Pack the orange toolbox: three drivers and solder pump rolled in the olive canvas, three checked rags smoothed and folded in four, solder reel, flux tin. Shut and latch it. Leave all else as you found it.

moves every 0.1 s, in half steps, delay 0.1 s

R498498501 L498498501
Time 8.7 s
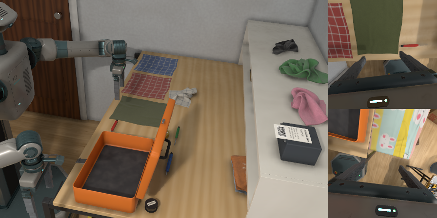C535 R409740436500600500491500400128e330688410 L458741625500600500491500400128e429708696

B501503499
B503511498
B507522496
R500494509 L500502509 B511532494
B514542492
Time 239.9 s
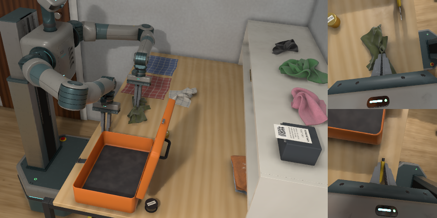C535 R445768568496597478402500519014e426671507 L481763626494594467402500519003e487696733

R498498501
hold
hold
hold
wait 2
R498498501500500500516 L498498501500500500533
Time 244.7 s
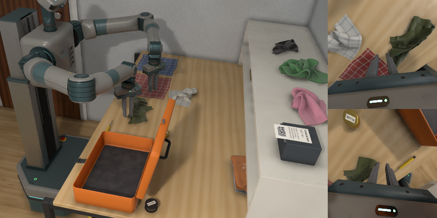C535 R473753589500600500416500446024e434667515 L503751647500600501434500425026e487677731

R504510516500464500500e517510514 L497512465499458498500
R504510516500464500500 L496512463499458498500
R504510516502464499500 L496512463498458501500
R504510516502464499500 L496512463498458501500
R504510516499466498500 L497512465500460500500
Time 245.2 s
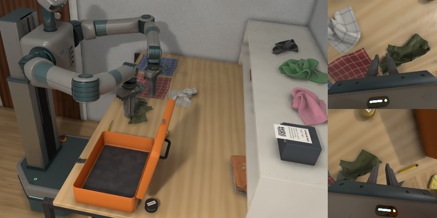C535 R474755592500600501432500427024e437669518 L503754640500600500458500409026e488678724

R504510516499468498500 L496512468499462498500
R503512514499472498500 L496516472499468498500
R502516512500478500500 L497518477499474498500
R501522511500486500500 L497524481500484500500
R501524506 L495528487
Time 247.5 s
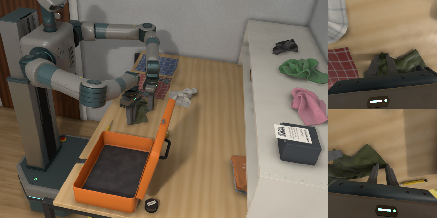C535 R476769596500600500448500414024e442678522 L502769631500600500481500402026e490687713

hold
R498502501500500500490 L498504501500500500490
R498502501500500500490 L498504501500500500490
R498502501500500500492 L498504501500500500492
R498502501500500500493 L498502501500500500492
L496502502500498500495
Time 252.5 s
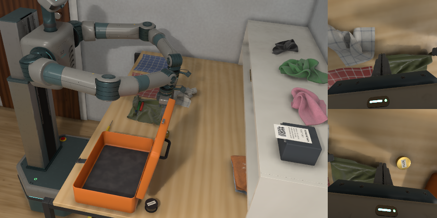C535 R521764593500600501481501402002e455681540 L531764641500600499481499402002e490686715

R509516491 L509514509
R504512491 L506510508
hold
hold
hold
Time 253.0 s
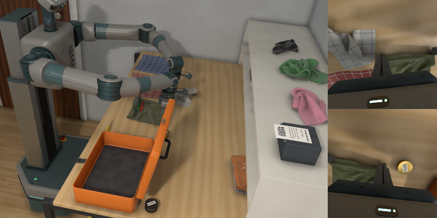C535 R523766593500600501481501402002e456682542 L532767641500600499481499402002e490688714

hold
R500500491 L503500505
R501502490 L505502504
R503506489 L507504501
R505508488 L506506499
R505508488 L507506496
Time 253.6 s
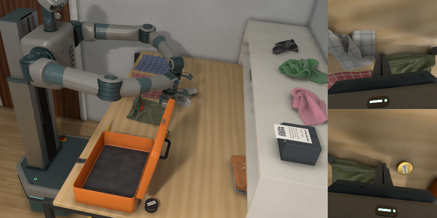C535 R524768593500600501481501402002e456683542 L534768640500600499481499402002e490688713

R505508488 L507506496
R503506489 L508506498504502498500
R504506491496500502500 L506506499
hold
hold
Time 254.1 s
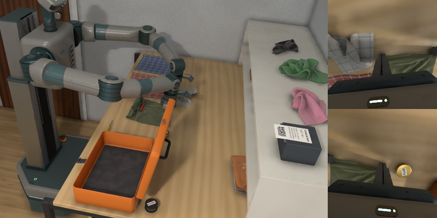C535 R525769592500600500481500402002e457684544 L535769638500600500480500402002e490689710

hold
hold
hold
R498498501500500500500 L498498501500500500500
hold
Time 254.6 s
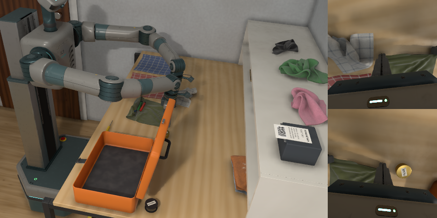C535 R525769592500600500481500402002e457684544 L535769638500600500480500402002e490690710

hold
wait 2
R498498501 L498498501
hold
R497498499500500500500
hold
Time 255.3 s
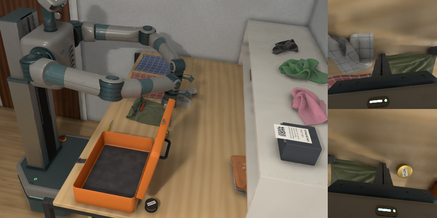C535 R526769592499600500481500402002e457684544 L535769638500600500480500402002e490690710

hold
R497498499500500500525 L498498501500500500524
hold
hold
hold
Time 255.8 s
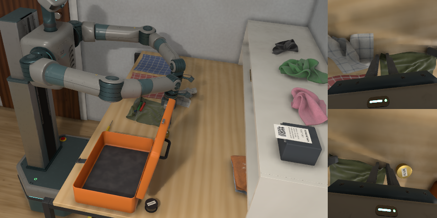C535 R526769592499600501481501402027e457684544 L535769638500600500480500402026e490690710

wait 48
R497498495497500499500 L497496504
R495496491 L498494505502500499500
R496490493497500499500 L500488504
R497484495 L501484502
R496480497 L498478501502498499500
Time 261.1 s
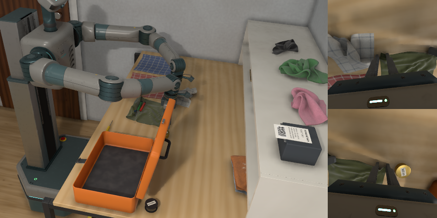C535 R525768591500600499481499402027e456683543 L535768639500600501480501402026e490689710

R494474497 L496474505
R486466494497500499500 L491464514
R476456493 L485454524
R466446491 L479446532
R458440489 L473442539
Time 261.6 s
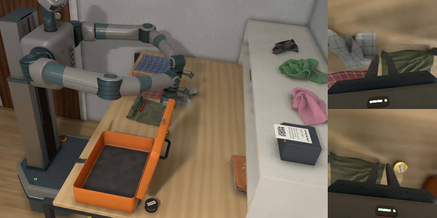C535 R523762590500600498481498402027e454679540 L534761641501600501481501402026e490684714

R454438486 L471438543
R451440485 L470438546e492462548
R448442487 L466442546
R440448485 L460448549501500502500
R428462484e461472453 L449462553
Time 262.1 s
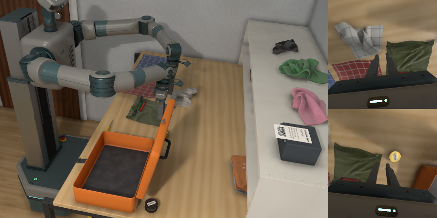C535 R513749587501600498481498402027e448671531 L528749650501600501481501402026e487676727

R415476482 L439476560
R404488481 L429486563
R395494482 L424492566
R393496483 L421496565
R392498481 L420498566
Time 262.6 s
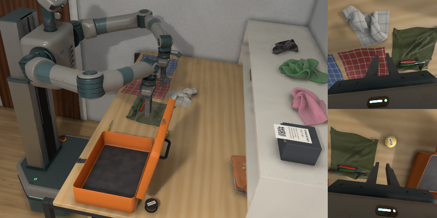C535 R494745583501600498481498402027e437667518 L514744663501600501481501402026e483674744

R392500481e446496450 L420498566e470496575
R392500481501500502500e444494451 L421498568
R398498484 L425498563
R408498486 L433498557
R430498488 L448500542
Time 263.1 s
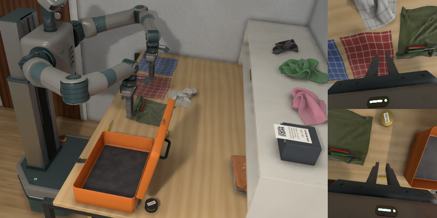C535 R469745578501600498481499402027e425666508 L496744679501600501481501402026e475674760

R454500491 L465500528
R475500495 L481500515
hold
hold
hold
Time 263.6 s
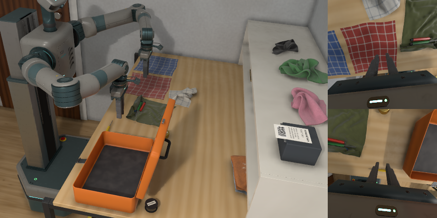C535 R463745577500600498481498402027e421667505 L492744682500600501481501402026e473674764

R499500503500500500481 L498498496500504500495
R501500506 L498500492500508500500
R506504511503500501500 L499504485500518500500
R511506517504500500500 L500506479500526500500
R513508520 L501508472500534500500
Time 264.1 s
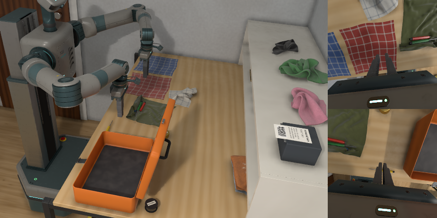C535 R464746579500600499481499402005e423667506 L492745680500600501472501404021e474675762

R515508524505500497500 L502510470498538501500
R513508525506500499500 L501510468498540501500
R514510526506500499500 L501510468500540500500
R513510525504500500500 L500510466500542500500
R516510525505500497500e519504515 L500512466500542500500e517504468
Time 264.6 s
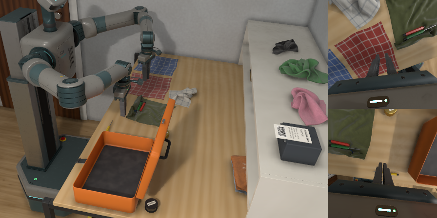C535 R468748584500600503481503402005e426669508 L492747673500600501445501416021e478677756

R516510525505500497500 L501512468498542501500
R516510525506500499500 L501510468497540499500
R513510525506500499500 L501510468499540498500
R516510525 L500510466499540498500
R516510525506500499500 L500510466500540500500
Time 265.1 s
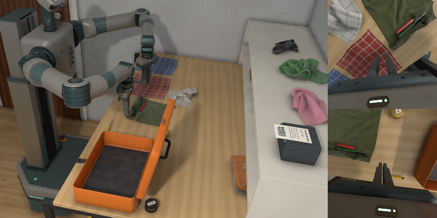C535 R472751589501600507481507402005e430671511 L493750666500600501422500437021e481678749

R516510525 L500510466500542500500
R513510525506500499500 L501510468500542500500
R513510525 L501510468498542501500
R515510524505500497500 L501510468498540501500
R516510525505500497500 L500512466498540501500
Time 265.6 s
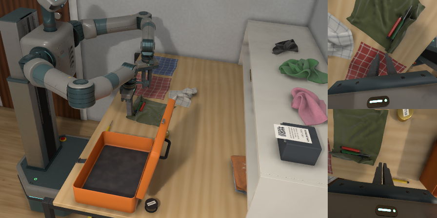C535 R475753594501599511481511402005e434673514 L493753659500600500408500462021e484680743

R516512525 L500514466499540498500e512508467
R515518524504500500500 L498516467499540498500e511504465
R515524524 L499518469499540498500e510508467
R515530524 L499520469500540500500
R515534524 L497524470500540500500
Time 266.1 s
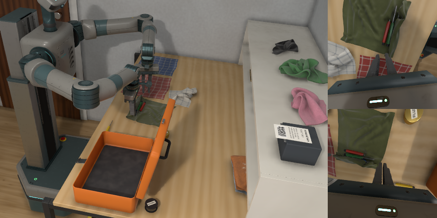C535 R479758600502599514481514403005e438677517 L494757651500600500400500494021e486682736

R514538522e523520522 L497526470500538500500
R509536518 L496526475500534500500
R508534514 L497522481500526500500
R505528509 L498518488497516499500
R503524505 L499516494497508499500
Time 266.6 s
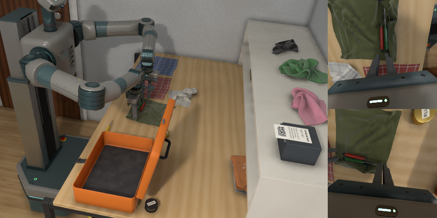C535 R482766603502599514481514403005e442681521 L493762646499600501402499518021e488686730

R499516503
R498512501 L498506501
L498502501
hold
R498498501
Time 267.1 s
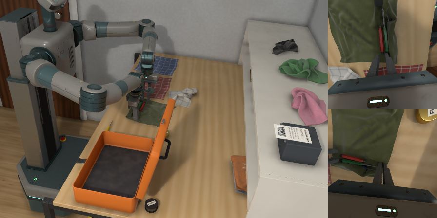C535 R482769604502599514481514403005e442683521 L493764646499600500402500519021e488687730

hold
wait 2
L497500499
L498504501
L498510501
L498512501
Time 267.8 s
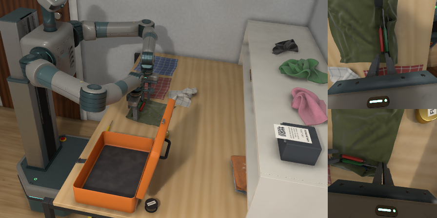C535 R482768604502599514481514403005e442682521 L493765646499600500402500519021e488688730

L498512501
L498512501502502499500
L498512501
L497512499
L498498501
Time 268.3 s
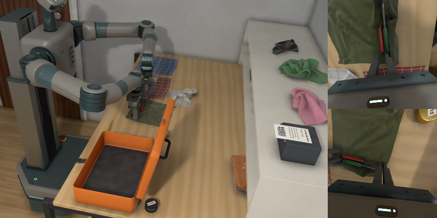C535 R482768604502599514481514403005e442682521 L494767646500600500402500520021e488689730

L498498501
hold
hold
hold
hold
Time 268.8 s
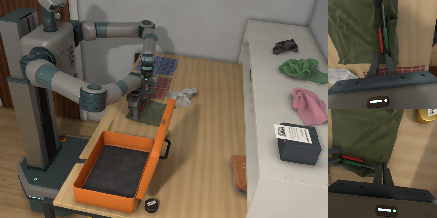C535 R482768604502599514481514403005e442682521 L494767646500600500402500520021e488689730

hold
L498500501499500498479
hold
hold
hold
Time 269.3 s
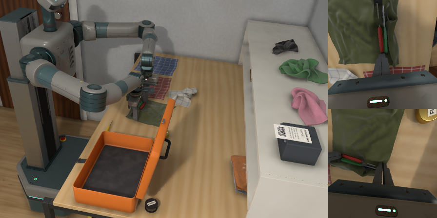C535 R482768604502599514481514403005e442682521 L494767646500600500402500520000e488689730

hold
hold
hold
hold
R498500501
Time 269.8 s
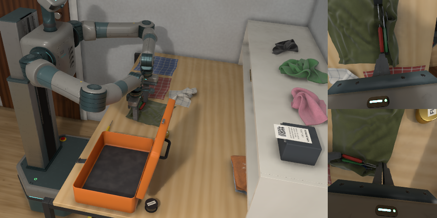C535 R482768604502599514481514403005e442682521 L494767646500600500402500520000e488689730

R498504501
R499506503
R499508503
R499510503500500500497
hold
R498508501500500500507
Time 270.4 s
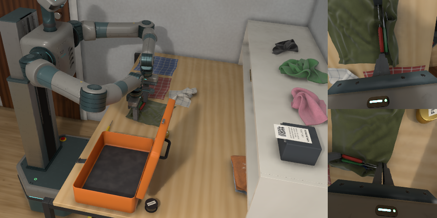C535 R482769604502599513481514403000e442683521 L493767646500600500402500520000e488689730

hold
hold
hold
hold
hold
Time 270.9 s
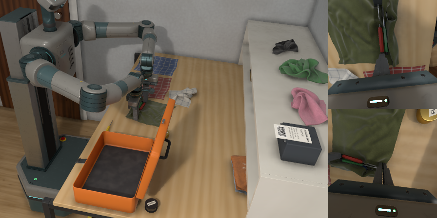C535 R482769604503599513481514403004e442683522 L493767646500600500402500520000e488689730

R497510499 L499500498500498500500
L498500496
L502500495
R497508499 L504500495
L509500495501500502500
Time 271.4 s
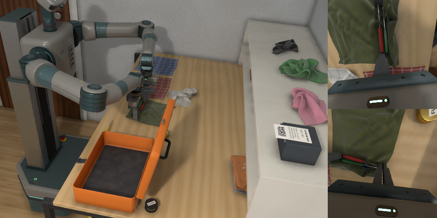C535 R482769604503599513481514403004e442683522 L494767645500600500402500519000e488689729

L510502497
L512502498
L511502499
L511500499
L511498499
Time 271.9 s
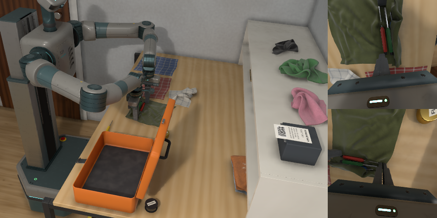C535 R482769604503599513481514403004e442683522 L496767645499600500402499519000e488689728

R497506499 L512498498
L512498498
R497508499 L510498497
L508498498
hold
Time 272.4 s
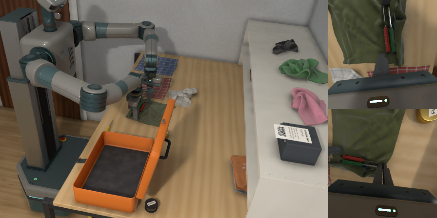C535 R482769604503599513481514403004e442683522 L499767644499600500402499519000e488689727

hold
hold
hold
hold
hold
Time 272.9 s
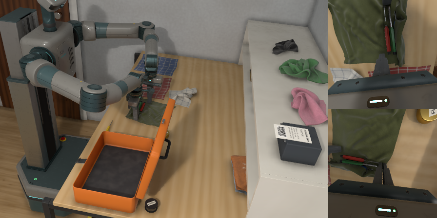C535 R482769604503599513481514403004e442683522 L499767644500600500402499519000e488689727

L498498501500500500524
L497494499
L496488497499500498500
L495480496
L494476497
